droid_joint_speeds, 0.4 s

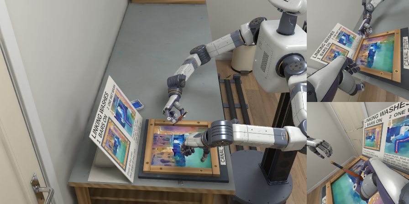R joints 59 11 -71 76 -91 31 -142, 559 197 940, -39 79 -48, 90 44 0, 0, tips 18 37 105, 19 56 107, 6 45 63, -10 43 56, -22 42 51. L joints 65 74 -54 79 110 -78 -53, 538 462 1003, 0 0 -100, -57 82 1, 40, tips 15 -19 124, 21 -74 125, 4 -74 125, -12 -75 122, -27 -77 109. Torso joints 676. Base. Camera 788 1311 1934, -8 -79 -61, -99 10 -1

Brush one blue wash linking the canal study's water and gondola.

[-0.12, -0.12, -0.01, -0.17, 0.10, 0.00, -0.30, 1.00, 0.000, 0.000, 0.000, 0.000, 0.000, 0.000, 0.000, 0.000, 0.000, 0.000, 0.000, 0.000, 0.000, 0.000, 0.000, 0.00, 0.00, 0.00, 0.00, 0.00, 0.00, 0.00, 0.58, 0.000, 0.000, 0.000, 0.000, 0.000, 0.000, 0.000, 0.000, 0.000, 0.000, 0.000, 0.000, 0.000, 0.000, 0.000, 0.000, 0.000, 0.000, 0.000]
